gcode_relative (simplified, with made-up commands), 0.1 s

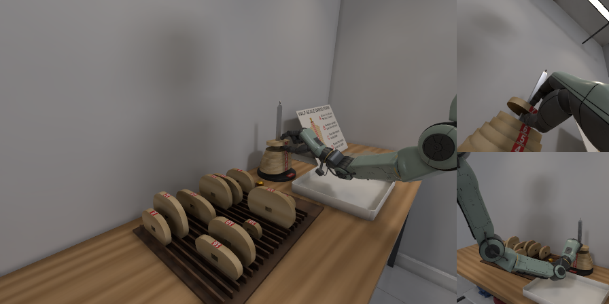R 614 -307 161, 94 -17 -28, 28 -7 96, 10, tips 20 36 148, 21 77 150, 8 54 76, -13 52 67. Camera 285 552 416, 57 -76 -31, -81 -59 -2

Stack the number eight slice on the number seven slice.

G91 G1 X-4.1 Y0.6 Z-0.4 A0.0 B0.0 C0.0 S9.9
